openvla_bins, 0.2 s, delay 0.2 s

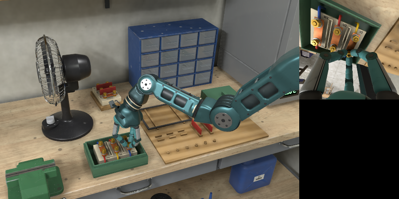R -73 154 1181, -2 85 53, 97 -10 20, 10, tips 0 -14 152, 11 7 152, -11 6 151. Base. Camera 833, 2 -85 -53

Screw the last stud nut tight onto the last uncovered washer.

128 128 128 130 53 82 26 128 126 128 129 129 128 127 129 128 128 128 128
